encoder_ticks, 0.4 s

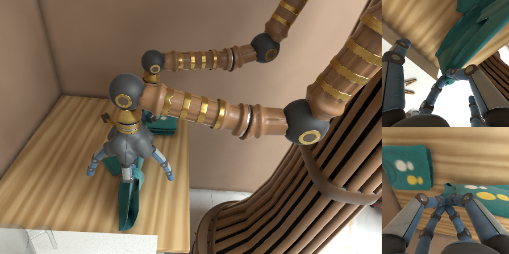R joints 4 10 -26 80 -6 -85 -30, 616 -122 175, 13 -15 -98, 61 79 -4, 4, tips 0 -13 176, 13 -2 175, -2 11 175, -14 2 176. L joints -53 7 57 96 -6 -99 93, 571 235 242, 0 1 -100, 13 -99 -1, 3, tips 0 15 175, 116 0 177, 0 -7 172, -116 0 177. Torso joints 762. Camera 415 692 827, 1 -77 -63, -99 -10 12
2092,2158,1752,2957,1975,1082,1703,4,0,-13,176,13,-2,175,-2,11,175,-14,2,176,1448,2124,2694,3140,1980,920,3104,3,0,15,175,116,0,177,0,-7,172,-116,0,177,762

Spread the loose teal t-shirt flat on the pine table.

2109,2076,1759,2990,1933,1162,1691,0,0,-6,172,3,0,170,0,3,170,-2,0,169,1397,2022,2662,3152,2068,962,3198,0,0,12,173,115,0,177,0,-2,169,-115,0,177,762
